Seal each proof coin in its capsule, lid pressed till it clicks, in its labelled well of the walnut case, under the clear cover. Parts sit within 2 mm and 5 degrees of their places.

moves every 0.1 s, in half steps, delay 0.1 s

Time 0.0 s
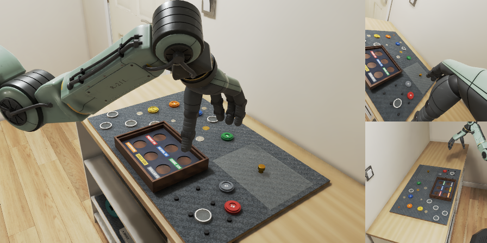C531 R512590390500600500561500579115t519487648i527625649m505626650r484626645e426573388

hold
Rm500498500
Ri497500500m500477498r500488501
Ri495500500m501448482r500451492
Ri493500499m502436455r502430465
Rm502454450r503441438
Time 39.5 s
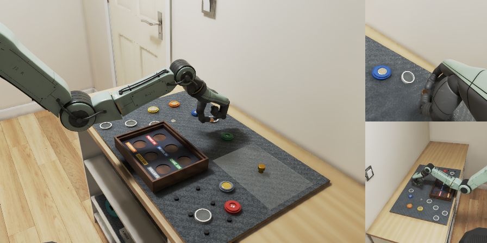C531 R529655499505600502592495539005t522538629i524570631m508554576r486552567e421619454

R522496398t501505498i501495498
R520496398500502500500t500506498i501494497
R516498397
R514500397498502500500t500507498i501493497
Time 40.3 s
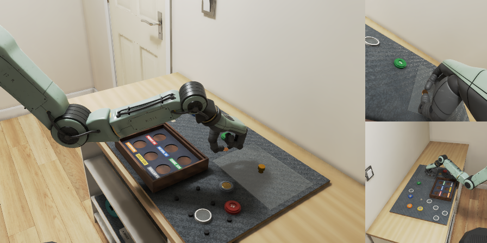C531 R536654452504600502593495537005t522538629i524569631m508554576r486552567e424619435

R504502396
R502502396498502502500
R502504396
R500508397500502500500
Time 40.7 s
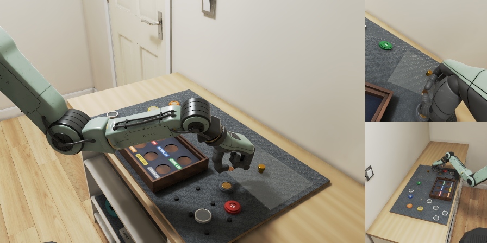C531 R537655428504600501593496536005t522538629i524569631m508554576r486552567e425618426

R495508399
R494512411498502500500
R496516429498502500500
R497516455
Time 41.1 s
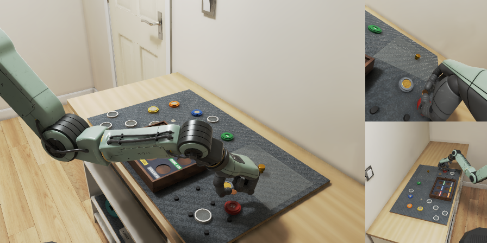C531 R536658409504600502594496535005t522538629i524569631m508554576r486552567e426616418

R499514478
R499508492t501506497i501494497
Rt501504498i501496498
R500500500t500504498m500500502r500499502
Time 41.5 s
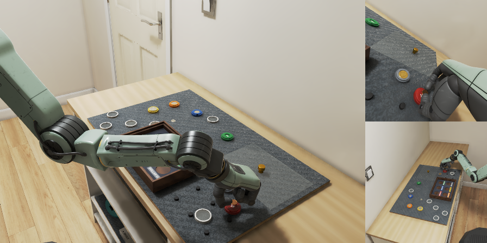C531 R536660406504600501594496535005t523538629i524569631m508554576r486552567e426616416

Ri501497498m500499503r500499503
Rm500499504r500499503
R500506500r500499502
R500514502
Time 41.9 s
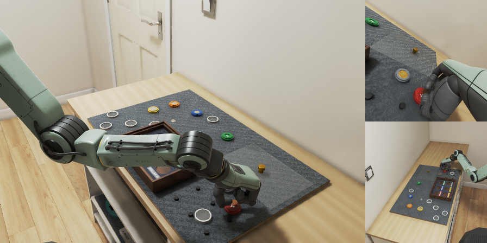C531 R536660405504600501594496535004t522538629i525570631m508553580r486551571e426616416

R500514502
R500508500t500503499i500497499
Rt500501500i500499500
R500498500t500499500i500501500
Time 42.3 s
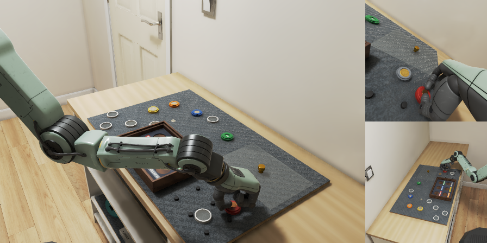C531 R536662406504600501594496535004t522538629i524570631m508553580r486550571e425616416

hold
Rt500498500i500502500
Rt500497500i499506500m500500504r500499503
Rm500500506r500499506
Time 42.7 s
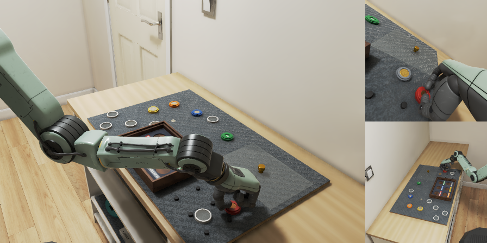C531 R536662406504600501594496535007t522536629i524572631m508553581r486550572e426616416

Rt500499500i499504499m500500507r500499506
Rt500501500m500500505r500499505
hold
R498494500m499500502
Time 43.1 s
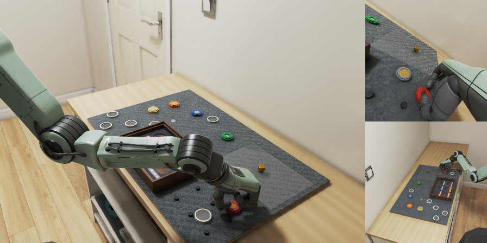C531 R536662406504600501594496535010t522536629i523576630m508552588r486548579e426616416

R494490497500498502500r500500501
R485488494500494502500m500500501
R473486491500488502500t501498500i500502500
R457488485500482502500t500494500i499506500
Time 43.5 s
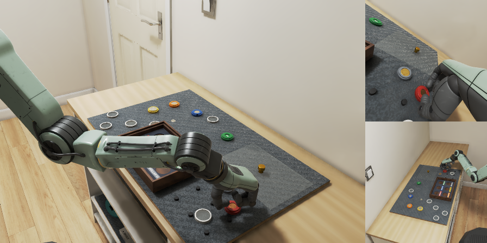C531 R532660404503600501592497539010t522536629i523577630m508552589r486548580e424616415

R448490482500480502500t500491500i499509500
R444496480500478502500t500490500i499510500
R446498482500476504500
R453500485500480504500t500496500
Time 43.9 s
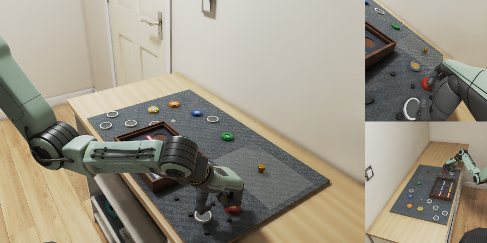C531 R520658400502600500584498554026t522525629i522588630m508552589r486548580e419619413

R465504488500486502500
R477506491500490504500
R487504494500494504500
hold
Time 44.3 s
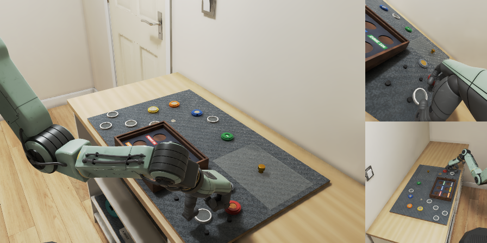C531 R514659398500600500579500561028t522524629i522589630m508552589r486548580e417620412

hold
hold
R498510500
R498522500
R500524500
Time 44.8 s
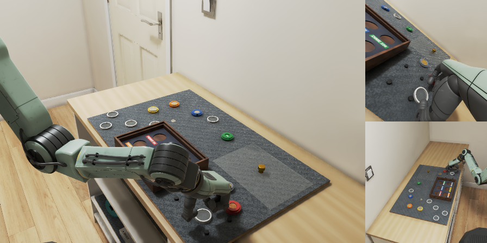C531 R514661398500600500579500561028t522524629i522589630m508552589r486548580e417620412

R500520500t500502500i500498500
R500512500t500505500i500495500
R500506502
Rt500504500i501495500
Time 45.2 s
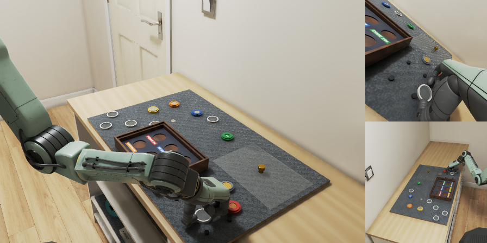C531 R514664398500600500579500561023t522527629i522586630m508552589r486548580e417620412

Rt500499500i500499500
Rt500501499i500498499m500500499r500500499
Rt500503498i500496498m500500496r500500497
Rt500503499r500500496
Rt501504499i501495499m500500496r500500496
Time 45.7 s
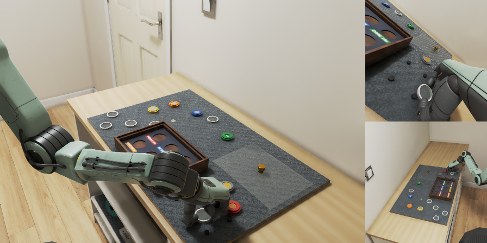C531 R514665398500600500579500561022t522527629i522584630m508553587r486548578e417620412

Rt501505499i501494499m500500496r500500497
Ri501493498m500500496r500500497
R500500500m500500496r500501497
R500492500t500505498i501494498m500500496r500501497
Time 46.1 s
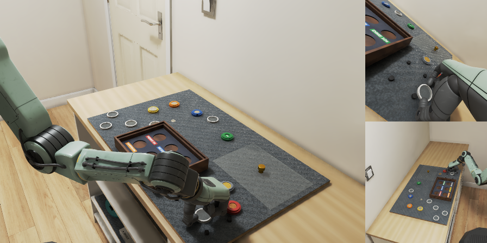C531 R514664398500600500579500561022t523527629i523584631m508553582r486548573e417620412

R502484500m500500496r500501497
R517474506500506500500t500504498i501495498r500501497
R537468514500514500500m500501498
R558470521500520500500r500501498
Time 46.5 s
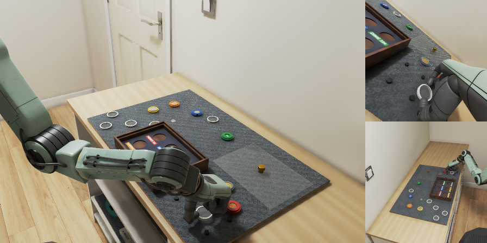C531 R517660399500600500581500558022t523527629i523584631m508553577r486550569e419619412

R570480524500526500500t500504499r500502499
R568490524498524500500i501495499
R554500520498520498500
R535506514500514498500
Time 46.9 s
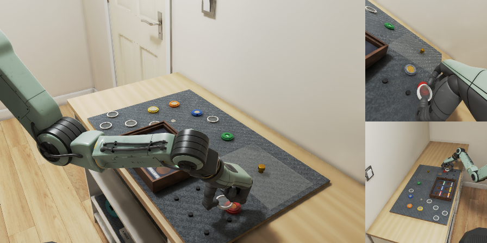C531 R531657404499600500590501543023t523527629i523584631m508554577r486552568e427614415

R517510506500506498500m500500501r500499501
hold
hold
R500500500
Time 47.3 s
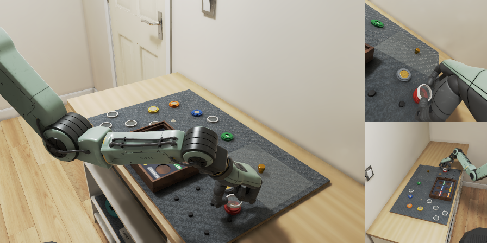C531 R535658405500600500592500539023t523527629i523584631m508554577r486551569e428614415

hold
R500502500t500505498i501494498
R500510500500502500500t500509497i501491496m500500501r500500501
R500516500t501512496i502487495m500499500r500501500
R500516500m500500499r500500499
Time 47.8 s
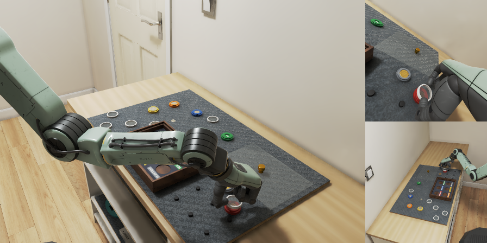C531 R535660405500600500592500538022t523527629i523584631m508554578r486551569e428614416

R500512500t500513496r500500498
R500512500m500501498
R500518500r500501499
R500522500
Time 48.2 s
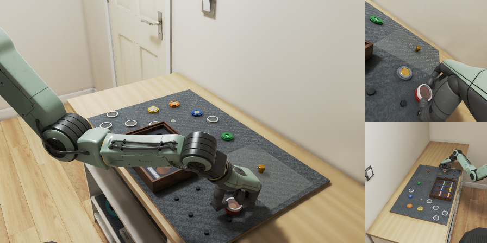C531 R535662405500600500592500538021t522528629i523583630m508554576r486551568e428614416

R498526500
R498530500
R498532500
hold
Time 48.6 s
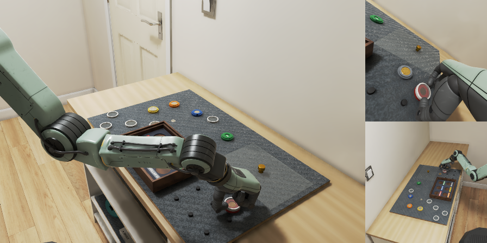C531 R535663405501600500592499538022t522528628i523583629m508554576r486552567e428614416

hold
R500520502
R500510502
R498498500
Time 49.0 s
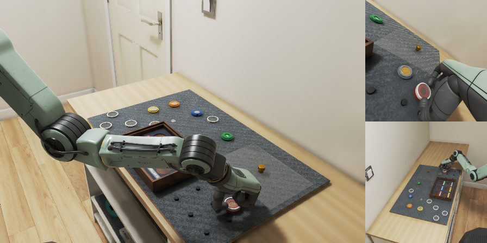C531 R535663405501600500592499538022t522528629i523583630m508554576r486552567e428614416

R498488500
R500478500
R500474500
R500484500
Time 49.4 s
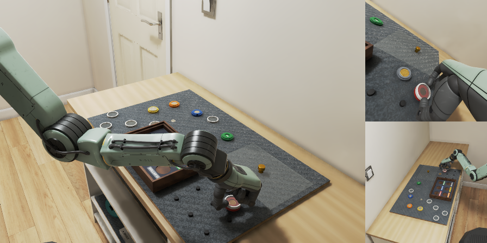C531 R535659405500600500592500538022t521528629i523583631m508554576r486552567e428614416

hold
hold
hold
hold
R498490504t502510497i502490496
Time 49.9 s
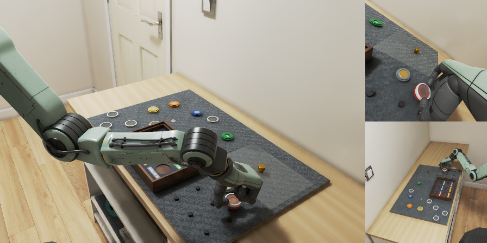C531 R535658405500600500592500538022t521528629i523583631m508554576r486552567e428614416

R495480507500498500500t501508497i501491497
R485470522500490500500t501507497i501492497
R473464539500484500500t501506498i501493498
R459466560500478500500t501505498i501494498
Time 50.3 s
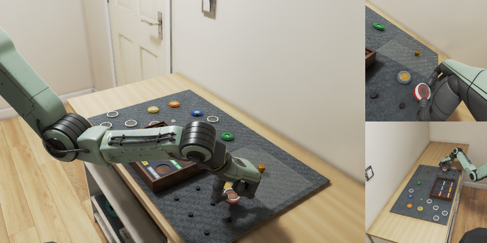C531 R533653409500600500590500543022t522528629i523583631m508554576r486552567e427615417

R449472575500474502500
R444480582500470502500
R442486584502468502500t500504499i501495498
R442490586502468502500
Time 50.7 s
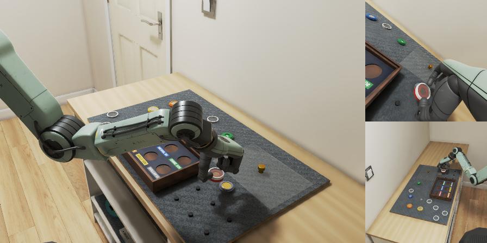C531 R521647425501600499580500560022t522528629i523583631m508554576r486552567e421620423

R442492586502468502500
R442496586502468502500m500500501r500499501
R442500586500468502500
R442502586502468502500
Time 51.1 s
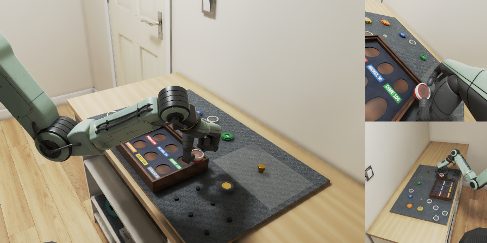C531 R509646444501600499563500577022t522528629i523583631m508554576r486551568e415624430

R442504586502468502500
R442506586502468502500
R442508586502468502500m500499501
R442510586502468502500r500500501
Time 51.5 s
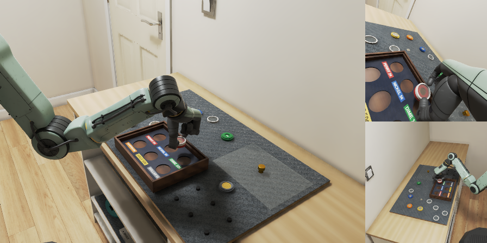C531 R496647463500600499543500590022t522528629i523583631m508554577r486551568e409627436

R444514582502470500500
R452516571502474500500
R461518556502478502500
R476518535500486502500
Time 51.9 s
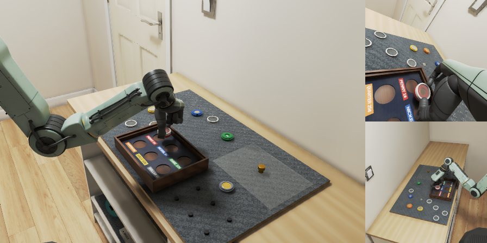C531 R484650480500600500522500597021t522528629i523583631m508553577r486551569e405629441

R488516519500494500500
R495508507502498500500
R498502502
hold
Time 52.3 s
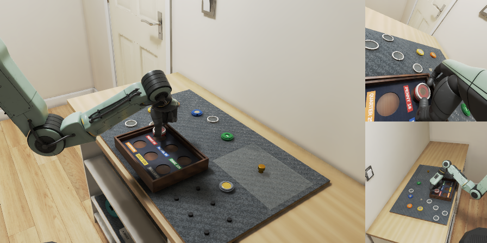C531 R482653484500600500518500598021t522528629i523583631m508553577r486551569e404630441

hold
R500510500
R500520500
R500520500
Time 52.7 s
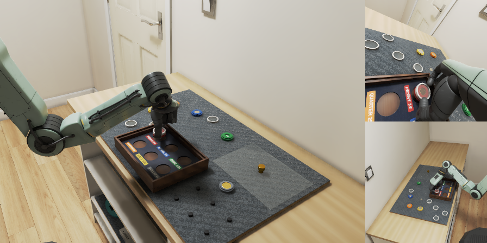C531 R482655484500600500518500598021t522528629i523583631m508553577r486551569e403630441

R500516500
R500510500
R500508500
hold
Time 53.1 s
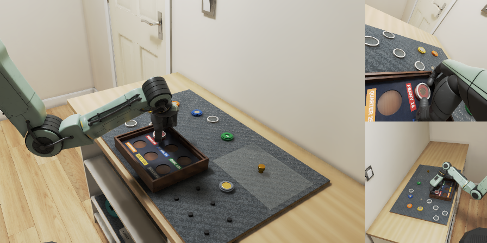C531 R482658484500600500518500598021t522528629i523583631m508553577r486551569e402630441

hold
R500500500t500503499i500496499
R500498500t500501500i500499500
Rt500499500i500501500
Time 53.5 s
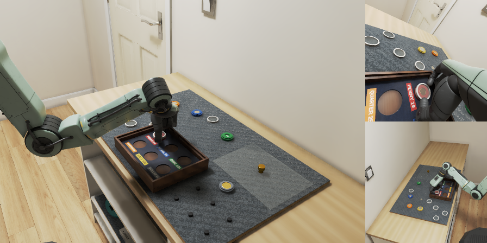C531 R482658484500600500518500598021t522528630i523583631m508553577r486551569e402630441

hold
Rt500498500i500502500
Rt500498500i500503500m500499505r500498504
R500498500m500500507r500498507
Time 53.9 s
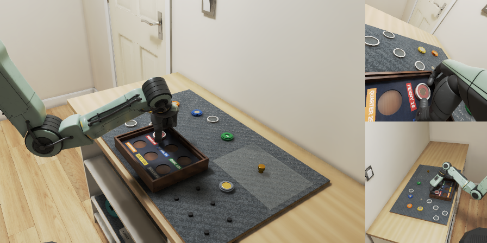C531 R482658484500600500518500598024t522526630i523585631m508553579r486550570e402630441

R500490500t500500499m500499508r500498508
R498482502m500500507r500499506
R489470511500502500500
R475462523500508500500t500499500i499502500r500500502
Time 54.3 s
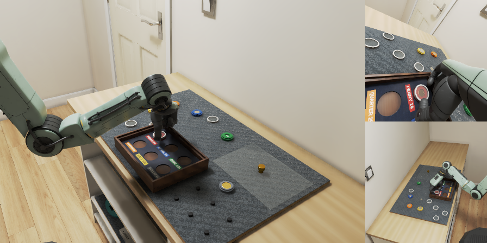C531 R481654485500600500518500598025t522526629i523587631m508552588r486548579e402630441

R455470541500516500500t500498500m500500501
R437488555500522500500
R430504563500524500500
R430514565500524500500
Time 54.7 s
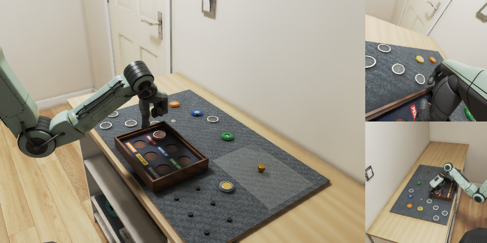C531 R468650496500600500533500594027t522524629i522588631m508552589r486548580e391634443

R432522563500524500500
R435528559502524500500
R446528550502520500500
R457526537502514500500
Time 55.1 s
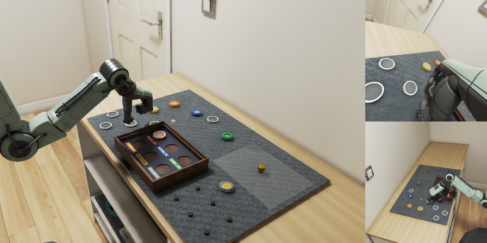C531 R454656509500600499550501587028t522524629i522588631m508552589r486548580e377636442

R473522525502508500500
R486518513502504500500
R493510505
hold
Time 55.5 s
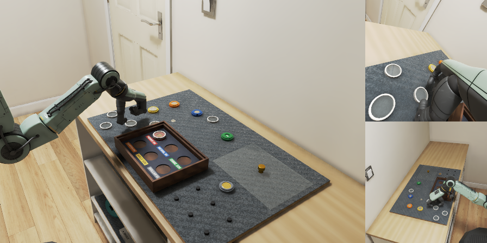C531 R450659513500600500554500584028t522524629i522588631m508552589r486548580e373636440

R500500500500500500500
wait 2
R500510498
R502520498
R502522500
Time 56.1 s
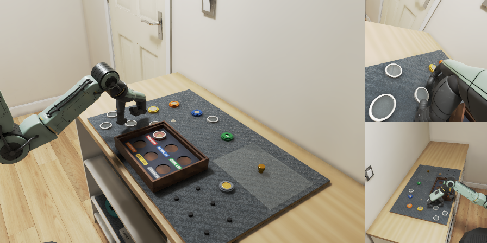C531 R450661512500600500554500584028t522524629i522588631m508552589r486548580e372636440

R500520500t500502500i500498500
R498514500t501505500i501495500
Ri501495500
R500502500t500504500i501495500
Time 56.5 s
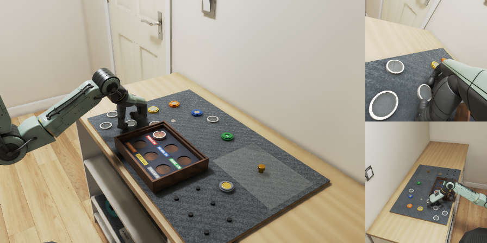C531 R450665513500600500554500584023t522527629i522585631m508552589r486548580e372637439

Rt500499500i500499500
Rt500502499i500497499m500500499r500500499
Rm500500497r500500496
Rt500503499m500500496
Rt500504499i501495499m500500496r500500496
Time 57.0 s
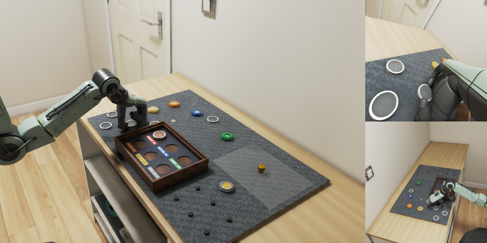C531 R450665513500600500554500584022t522527629i522584630m508552586r486548576e372637439

Rt500505499m500500496r500500497
Rt500506498i501494498m500500496r500500497
R500500500m500500496r500501497
R502494502t500505498m500500496r500501497
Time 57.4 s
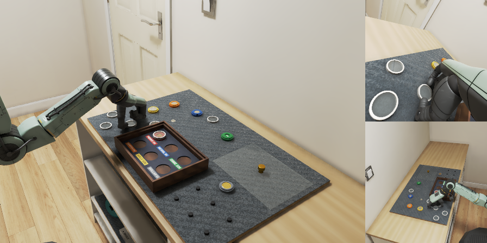C531 R450665512500600500554500584022t522527629i523584631m508552581r486549572e372637439

R505486507m500500496r500501497
R520480518r500501497
R536478534t500504499i501495499m500501498
R551480550m500502499r500502498
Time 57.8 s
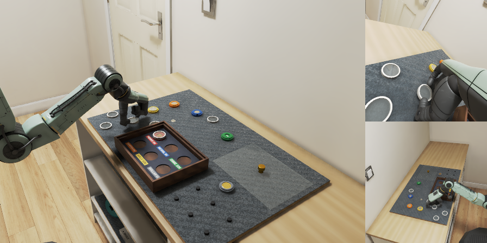C531 R455661517500600500553500584022t522527629i523584631m508553577r486550569e377636443

R562482559r500501499
R567484564
R567486566
R567490568
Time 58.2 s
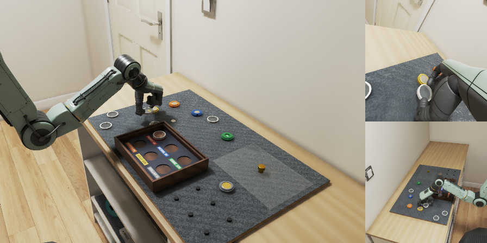C531 R469657531499600499553501585023t522527629i523584631m508554577r486551568e393631455

R567492566m500499501r500500501
R569494566
R565496564
R554500554
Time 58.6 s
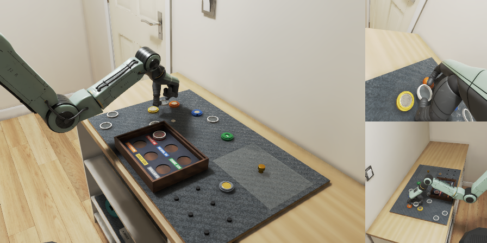C531 R484656545499600499553501585023t522527629i523584631m508553578r486551569e408623467

R543506543
R529508527
R515510514
R506508505
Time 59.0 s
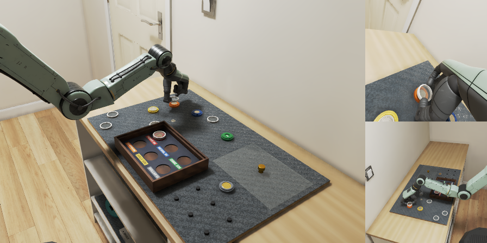C531 R491658552499600499553501585022t522527629i523584631m508553578r486551569e413618472

hold
hold
hold
R500508500t501507497i501493497m500500501r500499501
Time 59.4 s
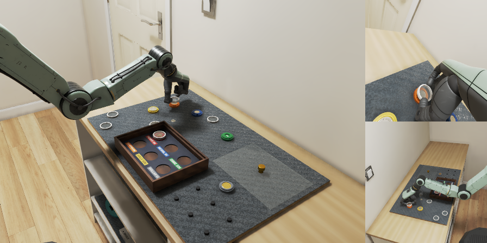C531 R491658552500600500554500584022t522527629i523584631m508553578r486551569e413618472

R502516500t501511496i501489496
R502516500t501512496i502488495m500500499r500500499
R502512500t501513496i502487495m500501498
R500514498
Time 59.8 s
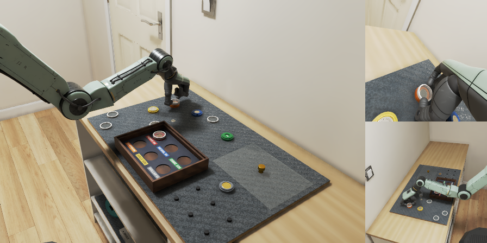C531 R492661553500600500553500585022t523527629i523584631m508554577r486551568e413618472

R498516498r500501499
R500520500
R500526500
R498530500
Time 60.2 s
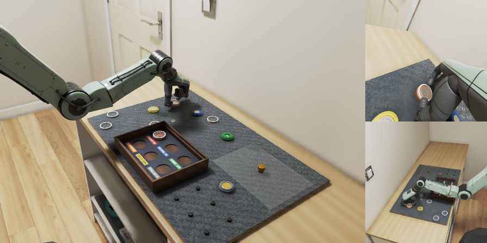C531 R492662552501600501553499585023t523527629i523584630m508554576r486552567e413618472

R498534500
hold
hold
R498520498
R498510498
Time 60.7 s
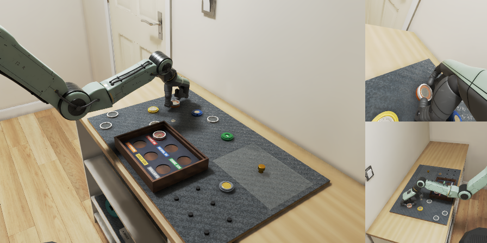C531 R492663553501600501553499584023t523527629i523584629m508554576r486552567e413618472

R498498498
R498488498
R498480500
R500476500
